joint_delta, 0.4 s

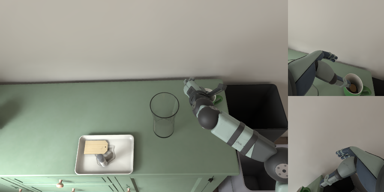R joints 136 32 20 135 -45 57 13, 519 -62 185, 50 86 1, 86 -50 -7, 81, tips 13 -10 103, 18 89 104, 3 90 105, -11 90 102. L joints 126 5 -67 61 -61 5 80, 664 428 206, 47 -48 -74, -71 -71 1, 72, tips 13 3 105, 20 -81 106, 6 -81 106, -8 -34 55. Torso joints 597. Camera 126 600 1050, 51 5 -86, 0 -100 -5

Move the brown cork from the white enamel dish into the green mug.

R500500500500501500500500 L505508501494495497498509t500507499i500492499m500492500r500500500
